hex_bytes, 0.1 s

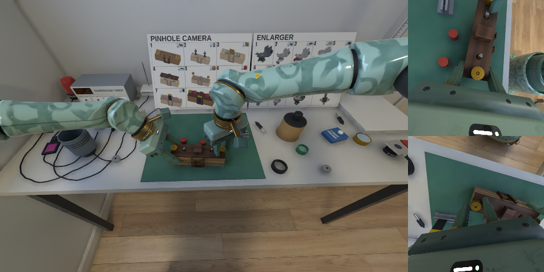R 58 404 296, 1 100 0, -88 1 -48, 31. L -88 435 303, 61 79 -2, -4 0 -100, 48. Base. Head 2 49. Camera 473, 0 76 66, 100 0 0

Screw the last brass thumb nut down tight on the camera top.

7FB7FE7F87FE80596DFFF800800800800800800EC2800800800800800
